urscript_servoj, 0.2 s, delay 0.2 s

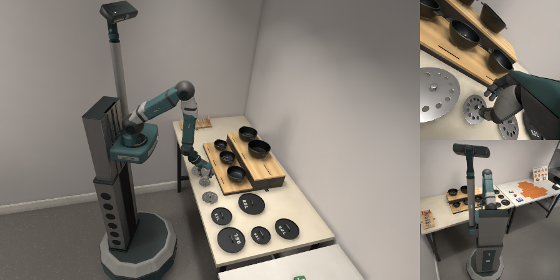R joints -6 46 137 -40 0, 457 57 62, 0 0 -100, 99 11 0, 26, tips 15 27 124, 24 67 125, 6 68 125. Torso joints 753. Base. Camera 538 -1120 1151, -5 82 -57, 99 11 7
servoj([-0.1055, 0.8003, 2.3977, -0.7031, -0.0039])
rq_move(187)
set_thumb([0.015, 0.027, 0.124])
set_index([0.024, 0.067, 0.125])
set_middle([0.006, 0.068, 0.125])
set_torso([0.753])
set_base([0.000, 0.000, 0.0000])

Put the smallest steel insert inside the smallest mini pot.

servoj([-0.1023, 0.9044, 2.3510, -0.7609, -0.0066])
set_thumb([0.016, 0.026, 0.124])
set_index([0.024, 0.068, 0.125])
set_base([0.000, 0.000, -0.0001])
